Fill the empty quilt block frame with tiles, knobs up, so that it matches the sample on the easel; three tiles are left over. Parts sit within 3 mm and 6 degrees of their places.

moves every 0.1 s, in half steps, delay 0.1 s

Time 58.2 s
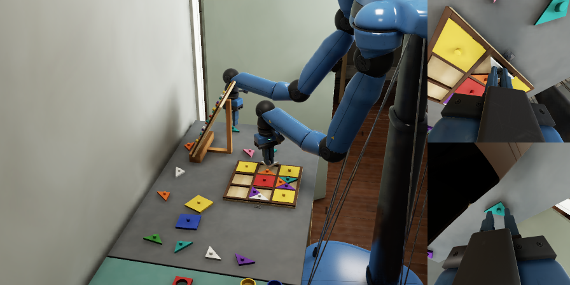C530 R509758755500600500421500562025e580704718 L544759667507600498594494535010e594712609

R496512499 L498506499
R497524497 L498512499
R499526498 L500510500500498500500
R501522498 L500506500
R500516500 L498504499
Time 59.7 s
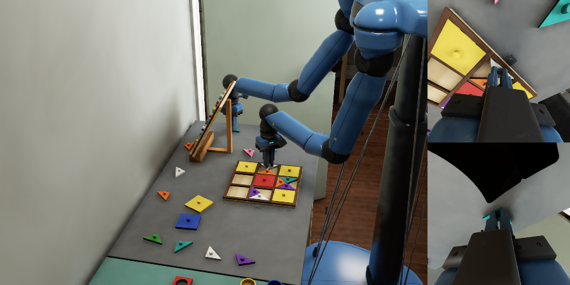C530 R509765755500600500421500562010e580704718 L544763667500600499593500536010e596713608

R500488500 L500502500500500500514
R502474499 L500500500500500500508
R509468498500504500500
R518470494500510500500
R532472490498518501500 L500498500
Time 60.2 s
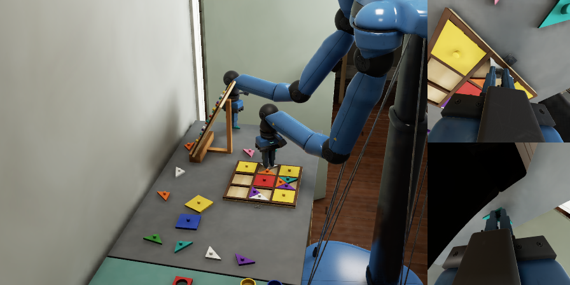C530 R510760754500600500423499564010e581704717 L544763667500600499593500536023e596713608

R544476483498526501500 L500494500
R553480473498536501500 L502484501
R560484460497544503500 L501474498500500500507
R561490442497552503500 L498470485
R556496424498558501500 L494472469500502500500
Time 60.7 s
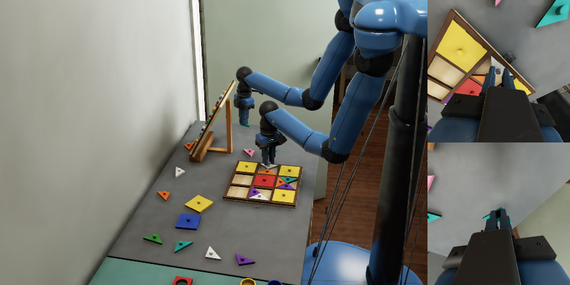C530 R524754746496600499448499585010e593711711 L544759667500600499593500536018e596713608

R539500407498558499500 L487484447
R519500397498556499500 L481494425500502500500
R503502395498554499500 L476500403
R492502397499552498500 L472500387500502500500
R489502396499550498500 L470500378500504500500
